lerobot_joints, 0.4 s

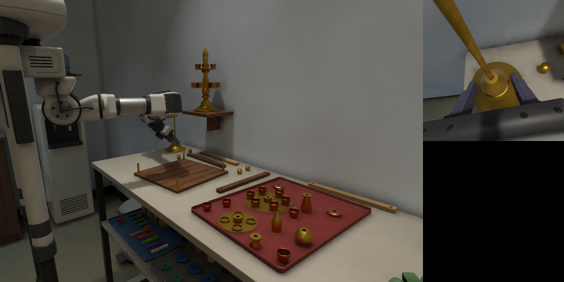R joints 15 90 -103 99 41 -73 -88, 828 298 55, 71 6 -70, 9 -100 0, 61. Torso joints 602. Base. Camera 58 -953 387, 63 75 -22, 77 -64 -1
{"j1.pos": 15.1, "j2.pos": 90.0, "j3.pos": -103.3, "j4.pos": 98.7, "j5.pos": 40.9, "j6.pos": -72.8, "j7.pos": -88.1, "grip.pos": 55, "t1.pos": 602.4, "forward.pos": 0.0, "left.pos": 0.0, "turn_left.pos": 0.0}

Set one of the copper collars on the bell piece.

{"j1.pos": 24.2, "j2.pos": 95.9, "j3.pos": -97.7, "j4.pos": 114.3, "j5.pos": 46.4, "j6.pos": -81.0, "j7.pos": -85.1, "grip.pos": 55, "t1.pos": 599.8, "forward.pos": -0.1, "left.pos": 0.0, "turn_left.pos": 0.0}
